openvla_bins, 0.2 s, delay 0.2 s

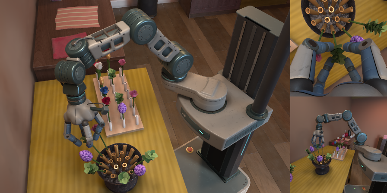R -204 149 1028, 10 86 51, -90 29 -32, 39, tips 0 -28 158, 27 0 157, 0 29 158, -27 0 158. Base. Camera 1847, 0 -70 -71

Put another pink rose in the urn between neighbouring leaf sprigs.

127 108 120 128 128 128 100 128 128 128 128 128 128 128 127 129 129 128 129 128 128 128
